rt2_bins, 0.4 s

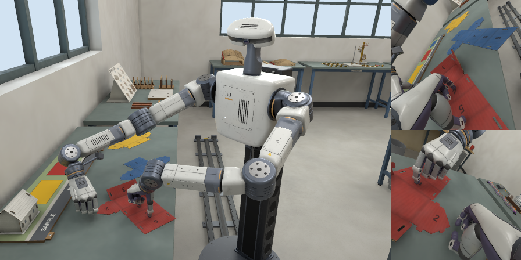R 686 -185 8, 0 5 -100, 8 100 5, 5, tips 17 33 107, 18 61 108, 6 43 74, -10 40 66, -21 39 60. L 533 -74 15, 1 -1 -100, 11 99 -1, 45, tips 11 -6 123, 15 -89 124, 6 -43 75, -10 -40 66, -21 -39 60. Base. Camera 1036 708 673, -65 -67 -36, -73 69 2

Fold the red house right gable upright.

0 128 128 126 128 128 128 244 128 128 128 128 128 128 128 128 128 128 128 128 128 128 128 128 128 128 128 128 128 121 128 127 129 129 127 128 128 128 128 128 128 128 128 128 128 128 128 128
